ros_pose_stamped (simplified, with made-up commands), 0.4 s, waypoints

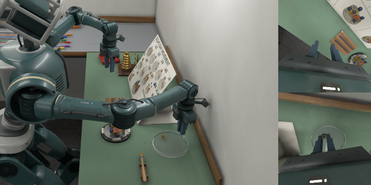R 618 -188 64, 0 1 -100, 26 -97 -1, 15. L 362 235 147, 0 0 -100, 41 -91 0, 40. Base. Camera 201 -1179 935, 18 82 -55, 98 -19 5
right_pose: {position: {x: 0.6184, y: -0.1878, z: 0.0642}, orientation: {x: -0.991, y: -0.130, z: 0.001, w: 0.005}}
right_gripper: {position: 0.0147}
left_pose: {position: {x: 0.3619, y: 0.2348, z: 0.1472}, orientation: {x: 0.978, y: 0.210, z: -0.002, w: 0.001}}
left_gripper: {position: 0.0399}
base: {forward: 0.0000, left: 0.0000, turn_left: 0.000}

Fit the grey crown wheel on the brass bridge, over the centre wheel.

right_pose: {position: {x: 0.5795, y: -0.1733, z: 0.1521}, orientation: {x: -0.977, y: -0.213, z: 0.004, w: 0.003}}
right_gripper: {position: 0.0080}
left_pose: {position: {x: 0.3620, y: 0.2342, z: 0.1476}, orientation: {x: 0.978, y: 0.208, z: -0.002, w: 0.001}}
base: {forward: 0.0000, left: -0.0002, turn_left: 0.001}
